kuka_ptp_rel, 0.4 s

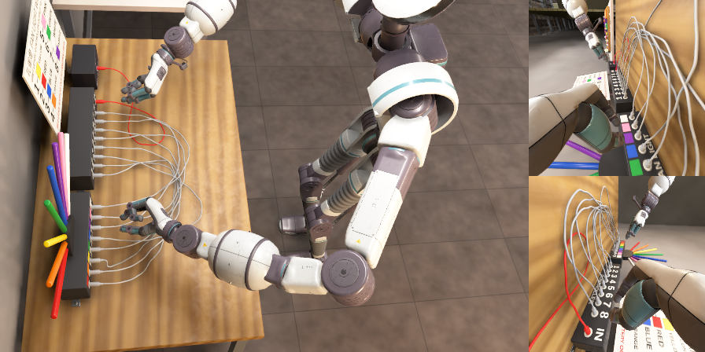R joints 74 55 -87 97 -4 -2 9, 793 -192 117, 86 5 -50, 1 99 11, 5, tips 21 40 153, 24 77 155, 9 54 88. L joints 75 61 -88 92 5 8 2, 794 291 115, 86 -4 -51, -2 99 -12, 5, tips 21 -40 153, 24 -76 155, 9 -54 88. Torso joints 541. Base. Camera 694 1027 1608, -19 -50 -85, -98 13 15

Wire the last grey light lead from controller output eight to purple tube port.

R: PTP_REL {A1 -4.54, A2 9.39, A3 3.43, A4 12.36, A5 -0.91, A6 -2.84, A7 -0.66}
R: GRIP(5.9)
R: SET_thumb({thumb_x -0.1, thumb_y -0.7, thumb_z 0.9})
R: SET_middle({middle_x 0.0, middle_y -0.1, middle_z 2.8})
L: PTP_REL {A1 -6.13, A2 9.74, A3 5.27, A4 11.56, A5 0.48, A6 -1.65, A7 -2.17}
L: GRIP(6.2)
L: SET_thumb({thumb_x 0.5, thumb_y 1.0, thumb_z 0.1})
L: SET_index({index_x -0.4, index_y -1.3, index_z 0.0})
